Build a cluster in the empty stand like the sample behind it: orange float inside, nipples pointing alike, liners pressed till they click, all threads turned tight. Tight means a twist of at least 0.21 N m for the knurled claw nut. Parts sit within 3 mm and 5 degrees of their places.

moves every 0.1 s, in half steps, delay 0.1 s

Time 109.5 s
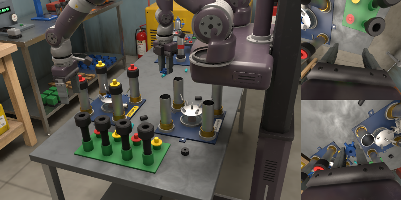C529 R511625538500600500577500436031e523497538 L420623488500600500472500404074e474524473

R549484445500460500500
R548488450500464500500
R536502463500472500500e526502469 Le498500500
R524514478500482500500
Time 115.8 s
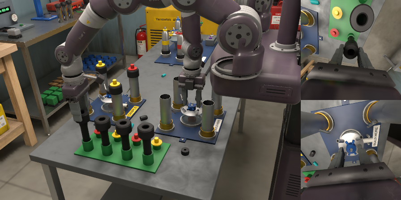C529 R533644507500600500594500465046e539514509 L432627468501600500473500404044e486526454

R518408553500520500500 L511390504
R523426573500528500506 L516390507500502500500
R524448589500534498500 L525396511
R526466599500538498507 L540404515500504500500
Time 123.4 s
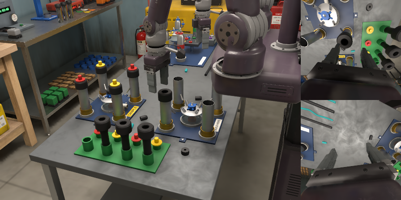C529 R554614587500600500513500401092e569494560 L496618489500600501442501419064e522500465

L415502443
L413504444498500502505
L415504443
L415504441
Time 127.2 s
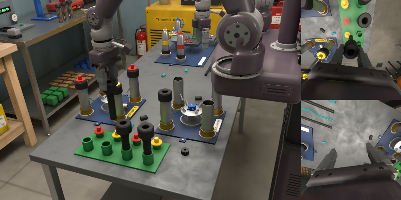C529 R554614587500600500513500401092e569494560 L461605478500600499442499419043e509500458

L566470585
L570470585502500500500
L574470582
L575468579
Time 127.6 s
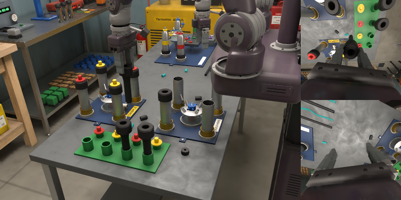C529 R554614587500600500513500401092e569493560 L475599497499600499442499419043e519496465

L579470577
L582470574
L583470569
L585470567
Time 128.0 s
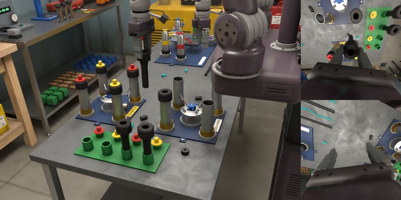C529 R554614587500600500513500401092e569494560 L492593513499600499442499419043e528494470

L588472564
L594476561
L594484555
L589498548
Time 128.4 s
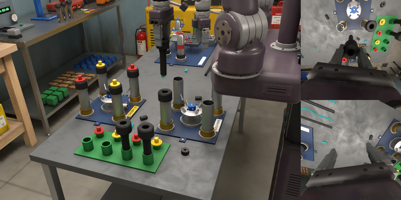C529 R554614587500600500513500401092e569494560 L511588527499600499442499419043e537493475

L562518531
L530530514
L509522502
hold
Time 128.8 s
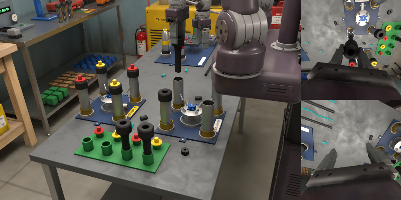C529 R554614587500600500513500401092e569493560 L521592533500600499442499419043e539495479

hold
hold
L502500498
L500510498
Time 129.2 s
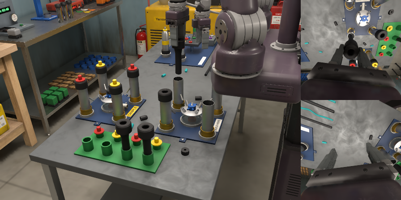C529 R554614587500600500513500401092e569493560 L521592533500600500442500419043e539495479

L497524497
L499528496
L499526496
L501522496
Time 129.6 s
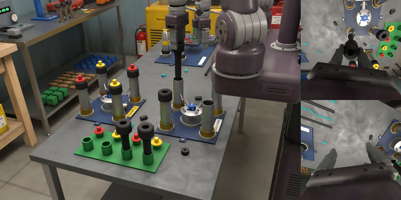C529 R554614587500600500513500401092e569493560 L521597533500600500442500419043e538498481

L502516498
L502508498
hold
hold
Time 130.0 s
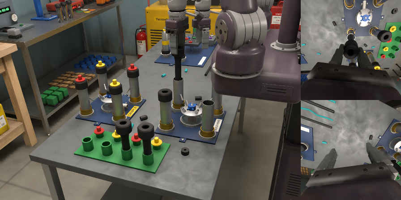C529 R554614587500600500513500401092e569493560 L521601533500600500442500419043e538499482

hold
L501508496
L502526498
L502544498
L502558498
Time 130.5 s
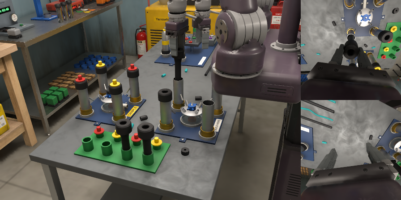C529 R554614587500600500513500401092e569493560 L521604533500600500442500419043e537502485

L501566496
L501566496
L502562498
L502554498
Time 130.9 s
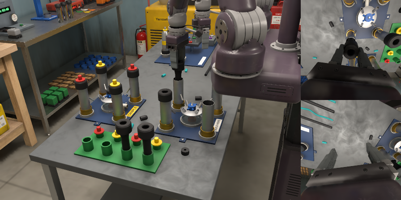C529 R554614587500600500513500401092e569493560 L521619533500600499442499419045e535510490

L502544498
L501534496
L502524498
L502516498
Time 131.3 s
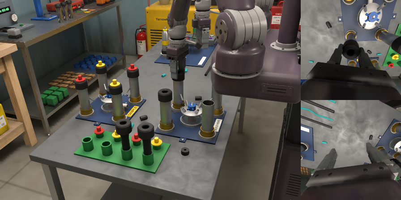C529 R554614587500600500513500401092e569493560 L521628533500600499442500419050e534516493

L502512498
L501518496
L501522496
L501524496
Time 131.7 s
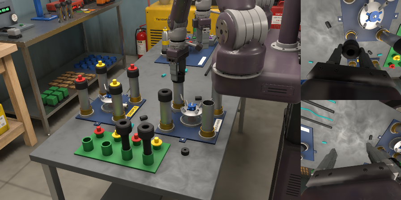C529 R554614587500600500513500401092e569494560 L521629533500600500442500419051e534516494

L502524498
hold
hold
L501512496
L501502496500500500510
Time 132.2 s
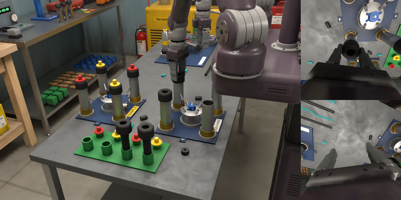C529 R554614587500600500513500401092e569494560 L521629533500600500442500419052e534516494

L502500498500500500508
L502498498500500500500
L501494496
hold
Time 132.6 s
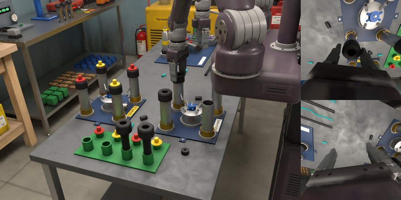C529 R554614588500600500513500401092e569493559 L521629533500600499442499419060e534516493

hold
hold
hold
hold
L502476498
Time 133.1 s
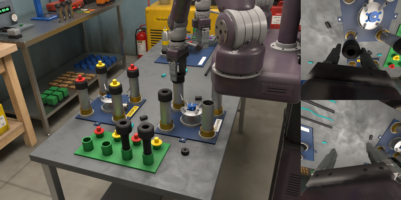C529 R554614587500600500513500401092e569493560 L521629533500600499442499419060e534516493

L499452494
L481436482
L463438465500500500496
L443466447
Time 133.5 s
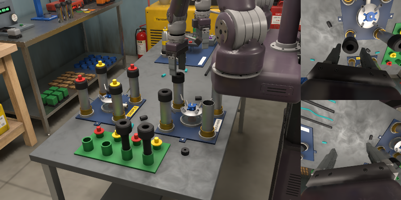C529 R554614587500600500513500401092e569493560 L518619531500600500442500419060e534507487

L428500436500500498496
L421520432
L423528433498500500497
L425536431498500502500
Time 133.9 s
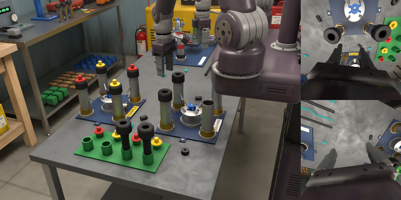C529 R554614587500600500513500401092e569493560 L503619518501600500442501419049e524507481

L427540432500500502497
L427540432
L427540432498498502497
L427542432
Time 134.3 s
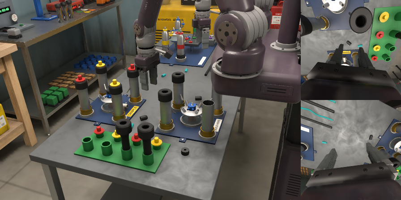C529 R554614587500600500513500401092e569494560 L487627504501600500442501419043e512513476

L427542432498500502497
L427542432
L427542432500500502497
L428540434
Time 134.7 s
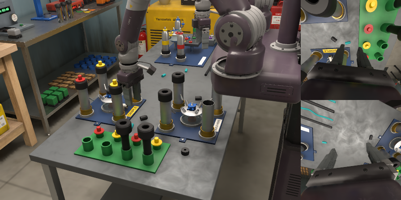C529 R554614587500600500513500401092e569493560 L472636491501600500442500419037e500521469

L431540438
L451538454
L473536471
L489522488
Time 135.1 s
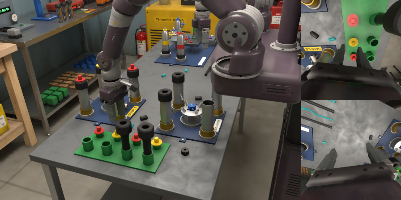C529 R554614587500600500513500401092e569493560 L459645480501600500442501419037e492530464

hold
hold
hold
L504522499
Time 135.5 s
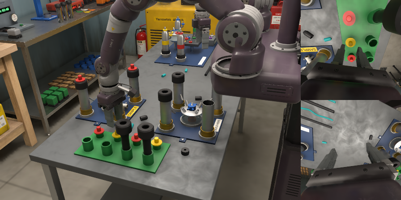C529 R554614587500600500513500401092e569493560 L458647479500600500442500418037e492531464

L504542499
L504546499
L502538500
L502530498
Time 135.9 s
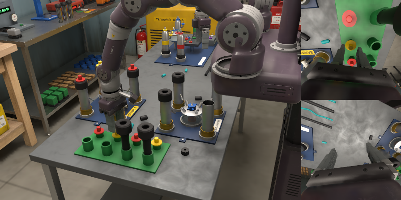C529 R554614587500600500513500401092e569493560 L459655479500600500442500418037e490538465

L502524498500500500471
L502516498
hold
L502504498
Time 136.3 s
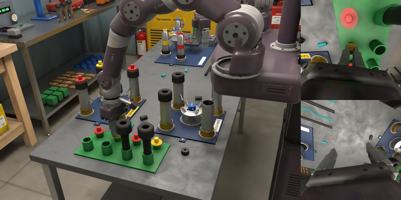C529 R554614587500600500513500401092e569493560 L459659479500600500442500418014e490541465

hold
hold
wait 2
L502480498
L504452499
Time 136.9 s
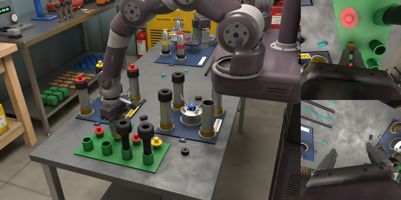C529 R554614587500600500513500401092e569494560 L459659479501600500442500418014e490540465

L512422508
L524408517500500500500
L547416536
L565436553
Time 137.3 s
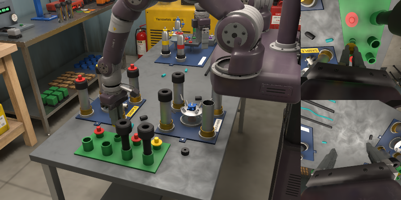C529 R554614587500600500513500401092e569493560 L462643482499600500442500418014e496524466

L573448561
L576454565
L579456566
L580456564
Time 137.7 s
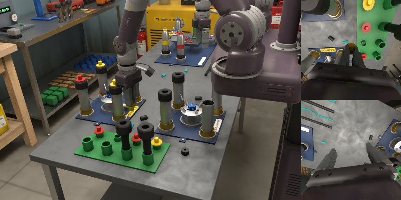C529 R554614587500600500513500401092e569494560 L477632496499600499442499418014e508515474

L580454564
L580454564
L578454564
L578454564
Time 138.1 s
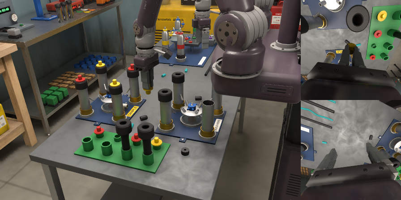C529 R554614587500600500513500401092e569494560 L494623509499600499442499419014e521508479

L580454564
L580456564
L578456564
L575460561
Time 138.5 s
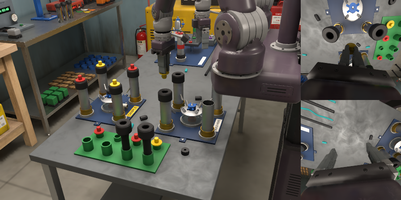C529 R554614587500600500513500401092e569494560 L510614524499600499442499418014e532503484

L557480544
L537500529
L517504513
L505500503
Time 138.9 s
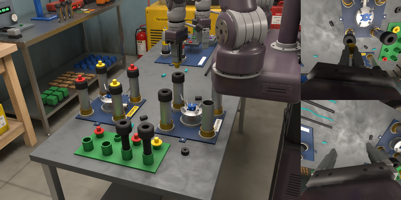C529 R554614587500600500513500401092e569493559 L521610533500600499442499418014e537504487

hold
hold
L502502498
L501518496
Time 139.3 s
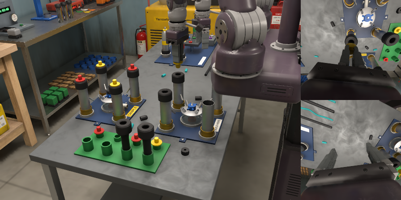C529 R554614587500600500513500401092e569493560 L521611533500600500442500418014e537504487

L501532496
L499536496
L499532496
L501530496
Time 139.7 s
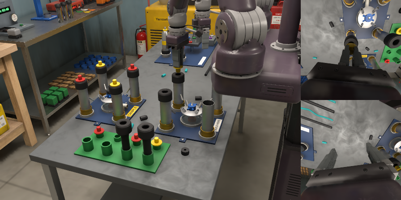C529 R554614587500600500513500401092e569493560 L521617533500600499442500418014e535508490

L502528498
L502522498
L502516498
L502512498
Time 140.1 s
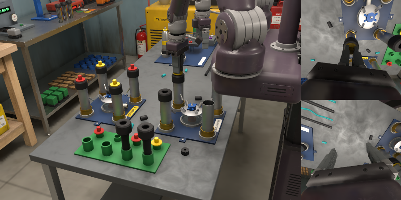C529 R554614587500600500513500401092e569493560 L521623533500600500442500418014e535512492

L502514498
L501520496
L501524496
L501526496
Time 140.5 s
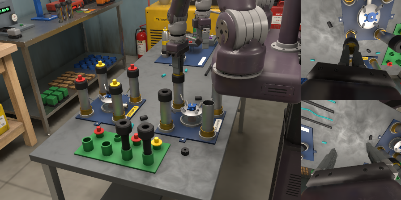C529 R554614587500600500513500401092e569494560 L521623533500600500442500418014e535512492

L501528496
hold
hold
L501514496
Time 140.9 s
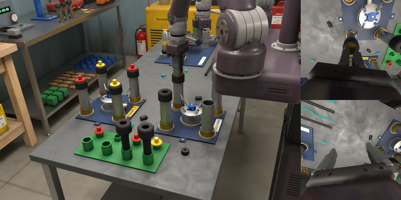C529 R554614587500600500513500401092e569494560 L521623533499600500442500418014e535512492

L501504496500500498516
L501500496
hold
hold
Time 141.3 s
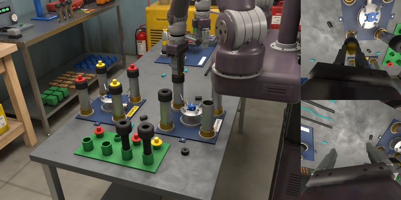C529 R554614587500600500513500401092e569494560 L521623533500600500442500419030e535512492

L501498496
hold
hold
hold
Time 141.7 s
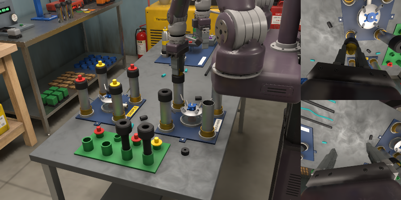C529 R554614587500600500513500401092e569493559 L521623532500600500442500419030e535512492

hold
L502494498
L499476496
L494456493
L468450478
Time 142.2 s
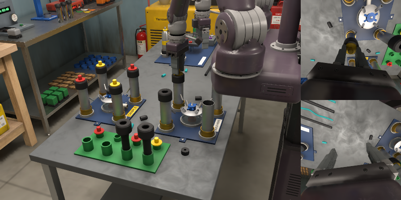C529 R554614587500600500513500401092e569493560 L520620532500600500442500419030e535508490

L440456462
L419478451
L408500445
L405510444
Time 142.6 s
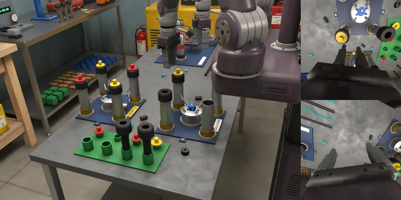C529 R554614587500600500513500401092e569493559 L507613524501600500442501418030e527505483

L406510445498500502503
L405510444
L407510443
L407512443
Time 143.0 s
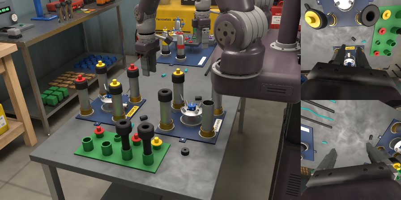C529 R554614587500600500513500401092e569493560 L487616513501600500442500418033e515507477

L407510443
L407510443
L408514445
L412526446
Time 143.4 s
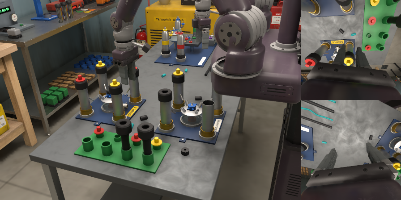C529 R554614587500600500513500401092e569493560 L467618502501600500442500418033e504512472

L417542449498500502503
L428562455
L438576463500500502500
L443584464
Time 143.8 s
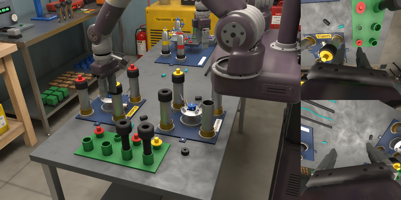C529 R554614587500600500513500401092e569493560 L450629492501600499442500419036e492525468

L447582467
L464570475
L480550486
L492528494
